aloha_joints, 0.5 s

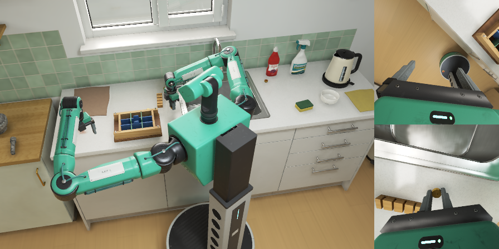R joints 100 37 -113 102 -85 72 -19, 580 -170 32, -1 0 -100, -99 14 1, 23. L joints 109 78 -87 112 102 -108 37, 465 443 256, 0 0 -100, 0 -100 0, 110. Torso joints 660. Base. Camera -728 727 1408, 57 -44 -70, -63 -78 -2
[1.905, 1.356, -1.518, 1.962, 1.787, -1.889, 0.647, 1.00, 1.738, 0.639, -1.973, 1.773, -1.492, 1.253, -0.334, 0.21, 0.660, 0.000, 0.000, 0.000]

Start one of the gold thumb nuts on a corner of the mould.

[1.906, 1.355, -1.516, 1.959, 1.789, -1.892, 0.646, 1.00, 1.861, 0.628, -1.911, 1.773, -1.369, 1.369, -0.405, 0.00, 0.659, 0.000, 0.000, 0.000]
